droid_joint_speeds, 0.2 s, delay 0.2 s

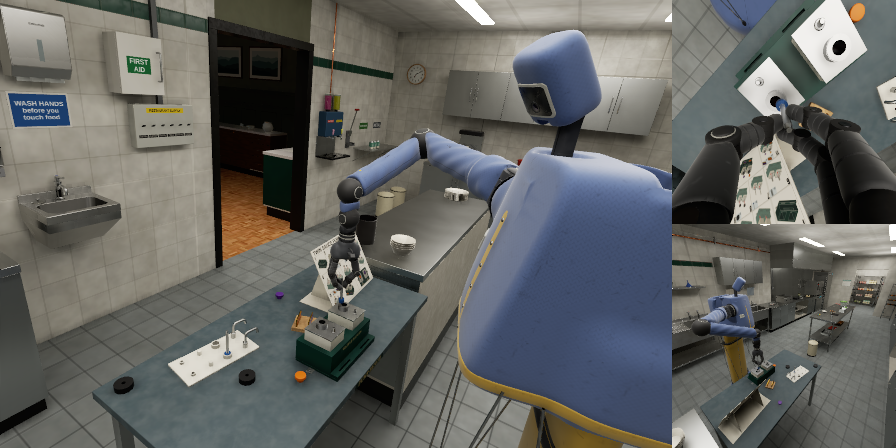R joints 105 58 -122 126 -69 -6 123, 578 -349 245, 1 1 -100, 85 52 1, 0, tips 0 -11 175, 15 11 178, -15 1 174. Torso joints 913. Base. Camera 250 842 921, 28 -90 -34, -94 -32 8

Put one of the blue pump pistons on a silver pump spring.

[0.00, 0.00, 0.00, 0.00, 0.00, 0.00, 0.00, 1.00, 0.000, 0.000, 0.000, 0.000, 0.000, 0.000, 0.000, 0.000, 0.000, 0.000, 0.000, 0.000, 0.00]
